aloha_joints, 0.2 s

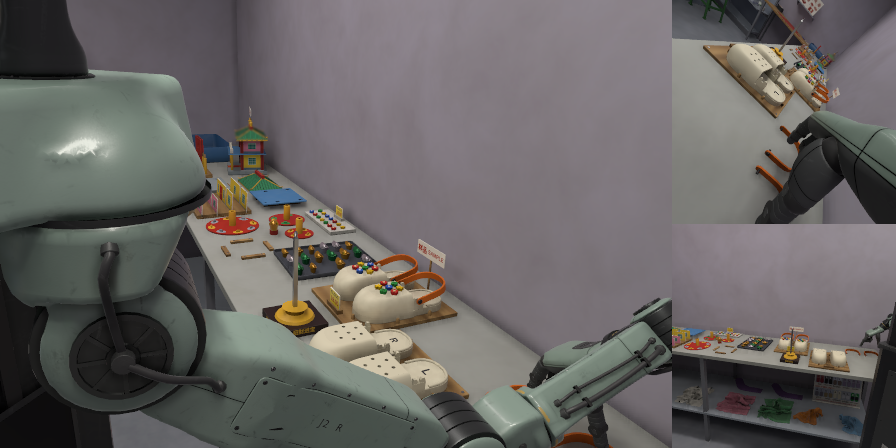R joints -42 50 63 39 -105 -85, 489 538 94, 9 10 -99, -74 67 0, 82, tips 19 -13 147, 20 125 148, 8 52 90, -14 49 80. Torso joints 542. Base. Camera 358 -283 667, -32 89 -33, 94 35 4
[-0.736, 0.875, 1.095, 0.687, -1.840, -1.477, 0.71, 0.019, -0.013, 0.147, 0.020, 0.125, 0.148, 0.008, 0.052, 0.090, -0.014, 0.049, 0.080, 0.542, 0.000, 0.000, 0.000]

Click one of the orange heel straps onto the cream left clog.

[-0.698, 0.881, 1.006, 0.675, -1.794, -1.567, 0.72, 0.019, -0.013, 0.147, 0.020, 0.125, 0.148, 0.008, 0.052, 0.090, -0.014, 0.049, 0.079, 0.542, 0.000, 0.000, 0.000]
